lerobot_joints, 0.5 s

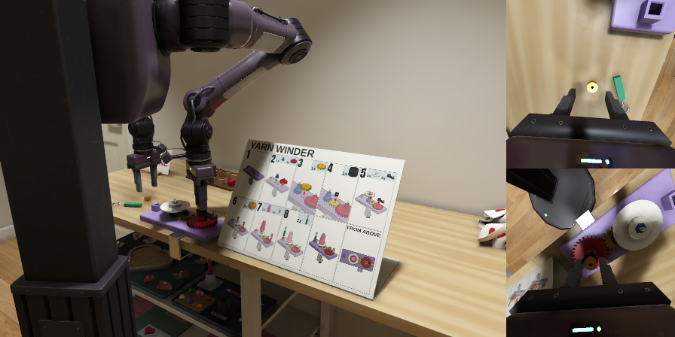R joints 86 36 -127 120 -56 -22 -130, 304 -141 87, 0 0 -100, 87 49 0, 32. L joints 72 17 -103 61 -66 -7 15, 537 107 56, 0 0 -100, -87 50 0, 56. Torso joints 852. Base. Camera -680 -385 482, 96 9 -28, 9 -100 -2
{"right_j1.pos": 85.9, "right_j2.pos": 35.6, "right_j3.pos": -127.2, "right_j4.pos": 120.4, "right_j5.pos": -55.8, "right_j6.pos": -22.3, "right_j7.pos": -130.3, "right_grip.pos": 29, "left_j1.pos": 72.1, "left_j2.pos": 16.7, "left_j3.pos": -102.6, "left_j4.pos": 60.8, "left_j5.pos": -66.0, "left_j6.pos": -6.9, "left_j7.pos": 14.6, "left_grip.pos": 51, "t1.pos": 851.6, "forward.pos": 0.0, "left.pos": 0.0, "turn_left.pos": 0.0}

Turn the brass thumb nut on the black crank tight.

{"right_j1.pos": 87.9, "right_j2.pos": 33.9, "right_j3.pos": -130.1, "right_j4.pos": 120.6, "right_j5.pos": -53.5, "right_j6.pos": -21.8, "right_j7.pos": -158.8, "right_grip.pos": 17, "left_j1.pos": 72.0, "left_j2.pos": 16.6, "left_j3.pos": -102.6, "left_j4.pos": 60.8, "left_j5.pos": -65.9, "left_j6.pos": -6.9, "left_j7.pos": 14.6, "left_grip.pos": 51, "t1.pos": 851.8, "forward.pos": 0.0, "left.pos": -0.1, "turn_left.pos": 0.0}
